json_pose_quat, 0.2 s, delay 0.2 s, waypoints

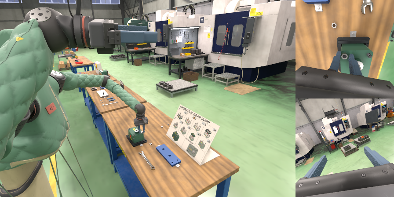R 600 -458 873, 100 3 -7, 2 -99 -11, 110. L 634 308 96, 0 0 -100, -100 -9 0, 25. Base. Camera 539 -869 881, 12 91 -38, 99 -16 -5
{"right": {"position": [0.600, -0.458, 0.873], "rotation": [0.047, -0.732, 0.029, -0.680], "gripper": 0.110}, "left": {"position": [0.634, 0.308, 0.096], "rotation": [0.002, -0.737, 0.676, 0.001], "gripper": 0.025}, "base": [0.000, 0.000, 0.000]}

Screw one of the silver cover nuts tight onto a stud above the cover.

{"right": {"position": [0.599, -0.457, 0.873], "rotation": [0.047, -0.731, 0.029, -0.680]}, "left": {"rotation": [-0.001, -0.963, 0.269, 0.000]}}
